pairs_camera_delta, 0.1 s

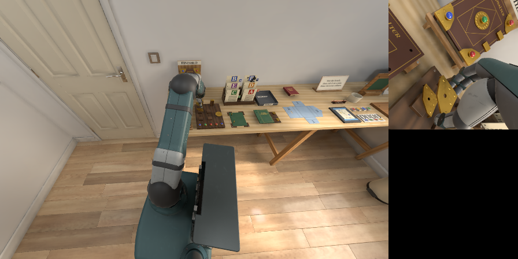R 51 -198 1009, 23 62 75, -10 -75 65, 46, tips 16 15 125, 24 77 125, 6 76 125. Base. Head -82 52. Camera 774, 0 -62 -79

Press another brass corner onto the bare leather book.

position x=+1 y=-1 z=-1 rotation rx=+0.0 ry=+0.1 rz=+0.0 grip=-15 thumb thumb_x=+1 thumb_y=+11 thumb_z=-1 index index_x=-1 index_y=-6 index_z=-1 middle middle_x=+0 middle_y=-5 middle_z=-1 | base forward=+19 left=+0 turn_left=-2.0 | head pan=+0.1 tilt=-0.1
